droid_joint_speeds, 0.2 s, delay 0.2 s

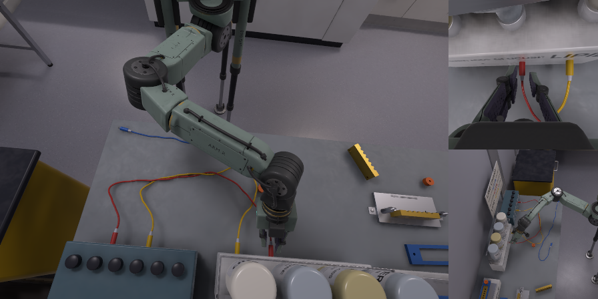R joints 38 106 -89 87 86 -73 68, 893 79 83, 46 5 -89, -23 -96 -17, 23. Torso joints 610. Base. Camera 887 -87 697, -39 12 -91, 14 99 7

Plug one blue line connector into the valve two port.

[0.51, 0.02, 0.37, 0.70, -0.21, -0.40, 0.82, 0.81, -0.004, 0.000, 0.000, 0.00]
